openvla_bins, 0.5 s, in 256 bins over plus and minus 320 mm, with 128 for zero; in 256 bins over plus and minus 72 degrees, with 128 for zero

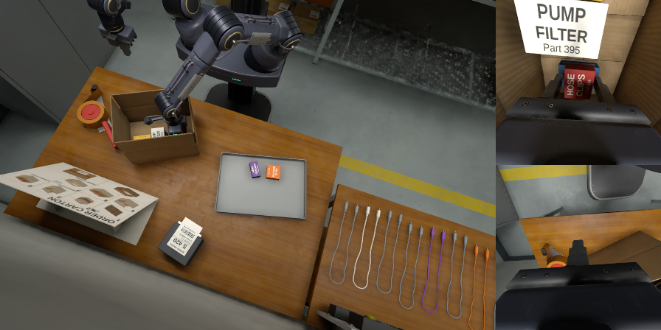R -462 -434 1090, -6 33 94, 95 30 -4, 0. L -284 -132 1171, -6 33 94, -17 -93 32, 61. Base. Camera 1937, 6 -33 -94

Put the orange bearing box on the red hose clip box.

128 128 128 128 128 128 0 129 122 111 128 128 128 142 128 128 128
